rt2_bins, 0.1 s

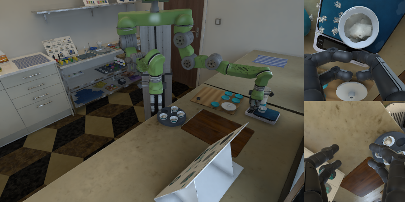R 602 -7 236, 0 0 -100, -100 2 0, 57, tips 18 -37 146, 18 36 147, -18 36 147, -18 -36 147. L 384 645 38, 0 0 -100, 93 -37 0, 0, tips 0 -1 147, 18 -11 108, -18 -11 108, -18 12 109. Base. Camera 1375 -2 759, -84 -3 -54, -1 100 -5

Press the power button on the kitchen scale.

0 128 128 128 128 128 128 140 128 128 128 128 128 128 128 128 128 128 128 128 128 128 135 128 128 128 255 128 128 128 128 128 128 128 128 128 128 128 128 128 128 128
